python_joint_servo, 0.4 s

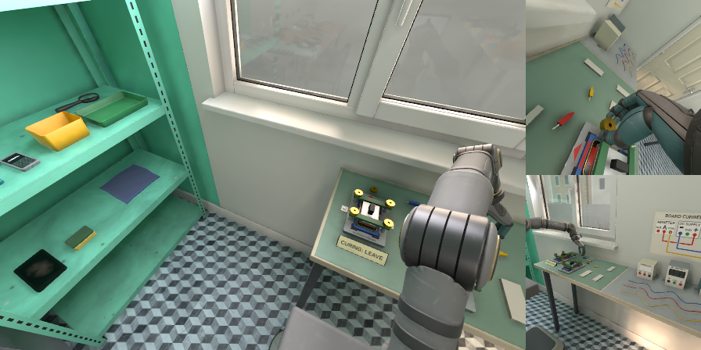R joints -21 37 -43 77 -13 73 91, 512 -172 102, 0 0 -100, -22 -98 0, 19, tips 12 23 104, 18 55 105, 3 54 106. Torso joints 440. Base. Head 26 45. Camera 12 195 592, 63 31 -71, 44 -90 0
arm.servo_j([-0.361, 0.637, -0.756, 1.346, -0.234, 1.267, 1.583])
arm.gripper.move(0.019)
arm.move_thumb(0.012, 0.023, 0.104)
arm.move_index(0.018, 0.055, 0.105)
arm.move_middle(0.003, 0.054, 0.106)
torso.move(0.440)
base.move(0.000, 0.000, 0.000)
head.move(0.459, 0.794)

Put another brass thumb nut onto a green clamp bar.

arm.servo_j([-0.360, 0.636, -0.756, 1.348, -0.234, 1.265, 1.581])
arm.gripper.move(0.004)
arm.move_thumb(0.012, 0.031, 0.102)
arm.move_index(0.017, 0.050, 0.104)
arm.move_middle(0.003, 0.050, 0.104)
base.move(-0.005, 0.076, 0.000)
head.move(0.457, 0.794)
